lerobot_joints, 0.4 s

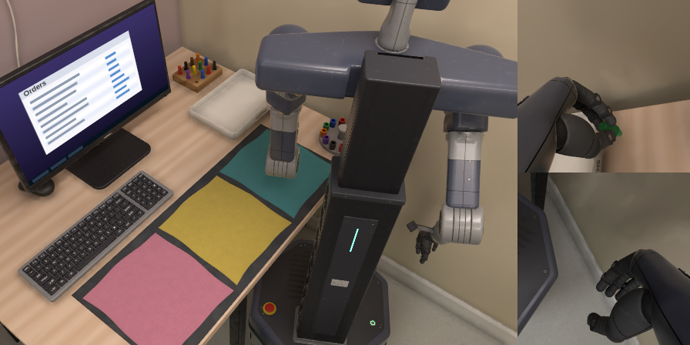R joints -5 -49 19 81 52 -21 -53, 62 -290 504, -30 1 -96, 96 0 -30, 30, tips 15 24 125, 21 69 125, 4 69 125, -12 70 122, -28 72 109. L joints -37 5 33 131 -2 -96 -2, 397 169 873, 4 -1 -100, -100 7 -4, 2, tips 15 -39 124, 24 -56 125, 6 -57 125, -10 -43 56, -22 -42 51. Torso joints 529. Base. Camera -862 182 1843, 66 6 -74, 13 -99 4
{"right_j1.pos": -5.1, "right_j2.pos": -49.0, "right_j3.pos": 18.9, "right_j4.pos": 80.8, "right_j5.pos": 52.2, "right_j6.pos": -20.6, "right_j7.pos": -52.6, "right_grip.pos": 31, "right_thumb_x.pos": 15.2, "right_thumb_y.pos": 24.3, "right_thumb_z.pos": 124.6, "right_index_x.pos": 20.8, "right_index_y.pos": 69.0, "right_index_z.pos": 125.5, "right_middle_x.pos": 4.3, "right_middle_y.pos": 69.3, "right_middle_z.pos": 125.2, "right_ring_x.pos": -12.1, "right_ring_y.pos": 70.2, "right_ring_z.pos": 121.6, "right_little_x.pos": -27.5, "right_little_y.pos": 72.1, "right_little_z.pos": 109.4, "left_j1.pos": -37.0, "left_j2.pos": 4.5, "left_j3.pos": 33.3, "left_j4.pos": 131.3, "left_j5.pos": -1.6, "left_j6.pos": -95.9, "left_j7.pos": -1.6, "left_grip.pos": 3, "left_thumb_x.pos": 15.0, "left_thumb_y.pos": -39.1, "left_thumb_z.pos": 124.4, "left_index_x.pos": 24.3, "left_index_y.pos": -55.9, "left_index_z.pos": 125.2, "left_middle_x.pos": 5.7, "left_middle_y.pos": -57.3, "left_middle_z.pos": 124.8, "left_ring_x.pos": -9.8, "left_ring_y.pos": -42.6, "left_ring_z.pos": 56.4, "left_little_x.pos": -22.0, "left_little_y.pos": -41.7, "left_little_z.pos": 50.9, "t1.pos": 529.4, "forward.pos": 0.0, "left.pos": 0.0, "turn_left.pos": 0.0}

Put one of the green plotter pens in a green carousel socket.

{"right_j1.pos": -5.1, "right_j2.pos": -49.0, "right_j3.pos": 18.9, "right_j4.pos": 80.8, "right_j5.pos": 52.2, "right_j6.pos": -20.6, "right_j7.pos": -52.6, "right_grip.pos": 31, "right_thumb_x.pos": 15.3, "right_thumb_y.pos": 24.3, "right_thumb_z.pos": 124.6, "right_index_x.pos": 20.8, "right_index_y.pos": 68.6, "right_index_z.pos": 125.3, "right_middle_x.pos": 4.3, "right_middle_y.pos": 69.5, "right_middle_z.pos": 125.7, "right_ring_x.pos": -12.2, "right_ring_y.pos": 70.8, "right_ring_z.pos": 121.6, "right_little_x.pos": -27.0, "right_little_y.pos": 72.5, "right_little_z.pos": 109.4, "left_j1.pos": -47.4, "left_j2.pos": -1.3, "left_j3.pos": 22.4, "left_j4.pos": 131.6, "left_j5.pos": -10.4, "left_j6.pos": -92.2, "left_j7.pos": 13.9, "left_grip.pos": 0, "left_thumb_x.pos": 15.9, "left_thumb_y.pos": -49.1, "left_thumb_z.pos": 121.1, "left_index_x.pos": 22.8, "left_index_y.pos": -51.0, "left_index_z.pos": 123.5, "left_middle_x.pos": 5.6, "left_middle_y.pos": -52.3, "left_middle_z.pos": 122.7, "left_ring_x.pos": -9.9, "left_ring_y.pos": -42.8, "left_ring_z.pos": 56.3, "left_little_x.pos": -21.6, "left_little_y.pos": -41.7, "left_little_z.pos": 50.8, "t1.pos": 529.4, "forward.pos": -0.1, "left.pos": 0.0, "turn_left.pos": 0.0}
